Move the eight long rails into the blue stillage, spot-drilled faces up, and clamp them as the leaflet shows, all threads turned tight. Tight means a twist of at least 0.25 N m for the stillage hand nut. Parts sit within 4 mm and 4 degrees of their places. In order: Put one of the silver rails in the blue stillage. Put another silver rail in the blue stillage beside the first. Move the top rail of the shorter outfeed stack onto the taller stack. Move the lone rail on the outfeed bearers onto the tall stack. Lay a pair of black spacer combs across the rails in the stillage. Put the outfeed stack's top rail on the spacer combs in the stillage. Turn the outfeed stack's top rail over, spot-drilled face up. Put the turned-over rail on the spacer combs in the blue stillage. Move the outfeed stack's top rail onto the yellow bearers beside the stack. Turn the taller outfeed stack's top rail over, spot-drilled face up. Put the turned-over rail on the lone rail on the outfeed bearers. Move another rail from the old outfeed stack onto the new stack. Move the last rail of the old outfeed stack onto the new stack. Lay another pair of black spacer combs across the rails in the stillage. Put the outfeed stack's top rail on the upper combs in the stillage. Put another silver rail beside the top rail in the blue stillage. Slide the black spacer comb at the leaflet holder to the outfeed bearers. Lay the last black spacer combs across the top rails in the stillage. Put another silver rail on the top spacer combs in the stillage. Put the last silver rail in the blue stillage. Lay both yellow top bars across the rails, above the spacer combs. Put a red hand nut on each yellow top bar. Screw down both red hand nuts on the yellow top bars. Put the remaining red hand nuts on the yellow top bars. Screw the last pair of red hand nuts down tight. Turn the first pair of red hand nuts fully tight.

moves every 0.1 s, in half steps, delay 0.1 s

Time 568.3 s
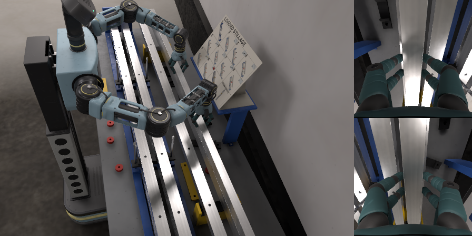C547 R554758489500600500596500529031t519477631i519524631m481524631r481477631e502699431 L523758589500600500404500471031t519523631i519476631m481476631r481523631e451685609

Rt500527489i500461480m500460479r500537481 Lt500474489i500538481m500538480r500463481
Rr500536481
Rm500462480
R499496498499500498500t500525489 L498496499499500498500
R502488499503500487500e499488488 L502488499504500486500
R506480500507500473500 L507480502507500473500
R514478504512500461500 L516478504512500461500
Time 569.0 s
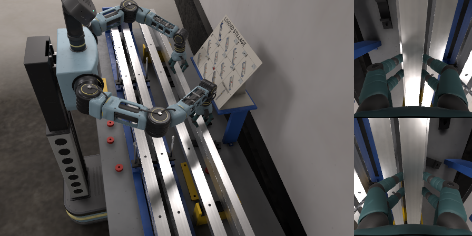C547 R554758489503600500596497529029t519478630i519523631m481523631r481478631e502698429 L523758589503600501404503471030t519522630i519477631m481477631r481522631e449684610

R518480505514500454500 L521480507514500454500
R514486504516502452500 L514486506516500452500
R504492501516500452500 L505492503516500452500
R493498496516500452500 L489492499514500453500
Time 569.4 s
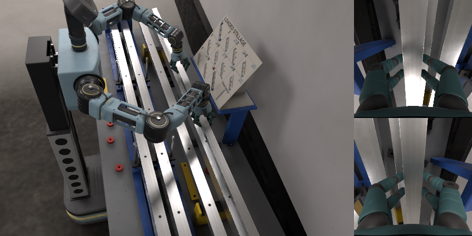C547 R558757490527596508592472528029t519478630i519523631m481523631r481478631e499698420 L528757590527596509408529472030t519522630i519477631m481477631r481522631e443683615

R483500492516500452500 L479494493514500453500
R476502490516500452500 L473498493513500451500e458508527
R474504491516500452500 L471500492515500450500
R474506491517500451500 L471502492515500450500
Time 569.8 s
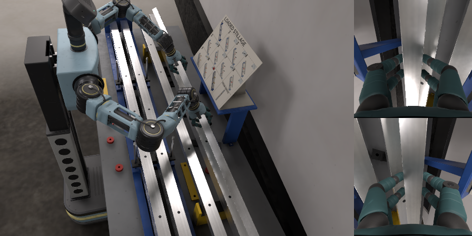C547 R556757489552584515580446525029t519478630i519523631m481523631r481478631e494701411 L526758590552584516420554476029t519522630i519477631m481477631r481522631e436684620

R474508491516500452500 L473504491516500452500
R476510490516500452500 L473506491514500453500
R477510492514500454500 L475508493514500454500
R479512493513500457500 L475508493513500457500
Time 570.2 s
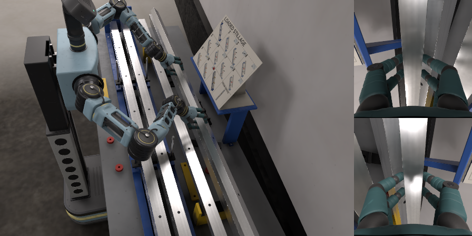C547 R553759488573565522562424519029t519478630i519523631m481523631r481478631e489706405 L523759589572565523437576481029t519522630i519477631m481477631r481522631e431691623

R482510495512500463500e485524490 L479508493511500464500
R486508496509500474500 L484506494507500473500
hold
R495500497503500495500 L491498496502500493500
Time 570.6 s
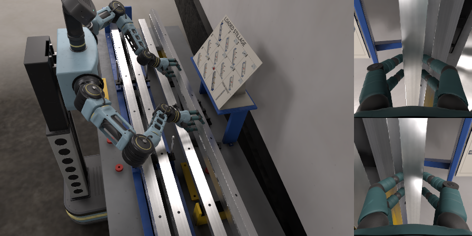C547 R551760488584548525546412514029t519478630i519523631m481523631r481478631e486709403 L521760588584548526454587486029t519522630i519477631m481477631r481522631e429696623

hold
hold
hold
Rt500519493i500471487m500470487r500528487 L495500497t500481493i500529487m500529487r500472487
Rt500507498i500489497m500489497r500510497 Lt500493498i500510497m500510497r500490497
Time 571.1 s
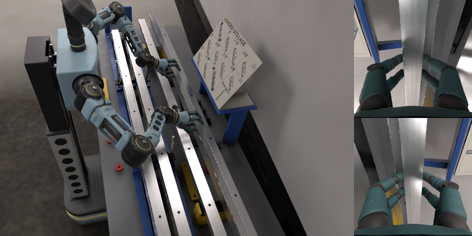C547 R551760488585547526545412514029t519478630i519523631m481523631r481478631e486709403 L521760588585547526455588487030t519522630i519477631m481477631r481522631e429697623

Rt500499500i500501500m500501500r500499500 Lt500501500i500499500m500499500r500501500
Rt500497500i500503500m500503500r500497500 Lt500503500i500497500m500497500r500503500
R500498500500500500500t500496500i500506500m500506500r500496500 Lt500504500i500495500m500495500r500504500
Rt500485500i500517500m500517500r500484499 Lt500516500i500483500m500483500r500517500
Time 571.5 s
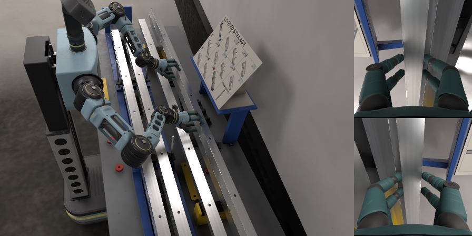C547 R551760488584547526545412514038t519471631i519526631m481526631r481471631e486709403 L520761588584547526455588487038t519528631i519474631m481474631r481528631e429697623

Rt500476499i500522500m500522500r500475498 Lt500526499i500478500m500478500r500526499
Rt499475498r500475498 Lt500527498r500527498
R496506499t499476498r500476498 Lt500526498i500490500r500527497
Rt499477497r500477497 Lt500526497r500526496
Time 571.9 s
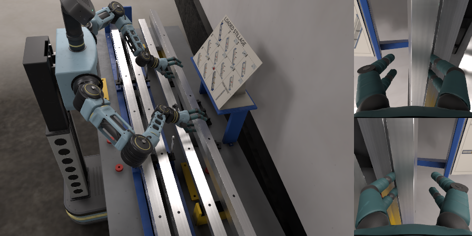C547 R551758488585545526544411513070t519460631i519546631m481546631r481460631e487709404 L521758588585545526457589487069t519539631i519453631m481453631r481539631e429696623

Rt500476497r500476497 Lt500526496r500527496
Rt500498500r500494499 Lt500527495r500527495
Rt500510502r500507502 Lt500528495r500528495
Rt500512502r500511502 Lt500529494r500529494
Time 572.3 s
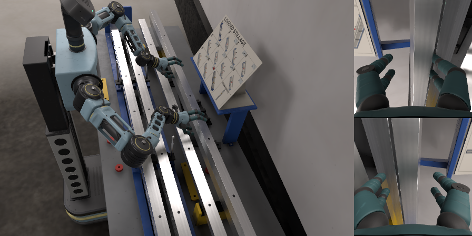C547 R551760487585547526545412513087t518444630i519548631m481548631r481443630e486709404 L521758588585545526457589487073t518541631i519452631m481452631r481541631e429696623

Rr500509501 Lt500530494r500530494
Lt500531494r500531494
Lt500532493r500531493
Rt500501500 Lt500532492r500532492
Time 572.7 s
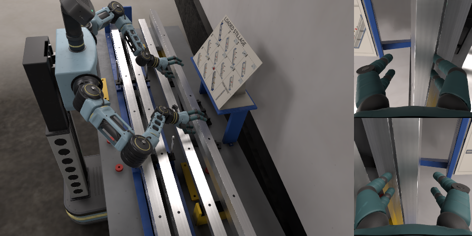C547 R551760487585547526545412514080t518452631i519548631m481548631r481452631e486709404 L522757588586544527458590487076t518544631i519452631m481452631r481544631e429696623

Lt500532492r500532492
Lt500533491r500533491
hold
Lt500534491r500534491
Lr500534490
Lt500534490r500535490
hold
Lt501534489r500535489
R498498501 L487528497
R489494497 L477524494t501534489r500536489
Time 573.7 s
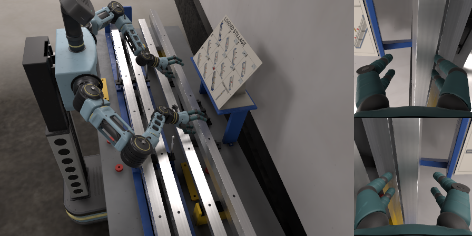C547 R551760487585547526545412513079t518452631i519548631m481548631r481452631e486709404 L522756588586544527458590487078t519546631i519452631m481452631r481546631e429696623

R477486494499500502500 L466516491496502509500r500536488e492494502
R473476493496500514500 L459506489494500523500
R473466491492500529500 L469472494490500532500t500492503r500495501
R479464493486500546500 L477464494486500546500t499477507r500476508
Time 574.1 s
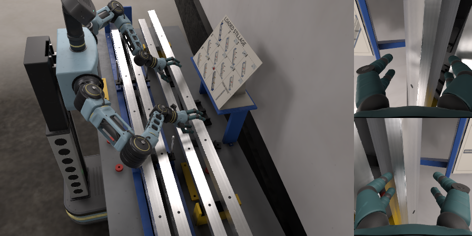C547 R547757486581553525550415515079t518452631i519548631m481548631r481452631e485707401 L517758587581553525449585485105t519573624i519452631m481452631r481575624e427694624

R486464496482500555500 L486464496483500557500t499476507r500474507
R494464500480500562500 L495464497480500562500
R494466502480500562500 L497466497480500562500t500494501
R494472502486500547500 L496472495484500546500r500496501
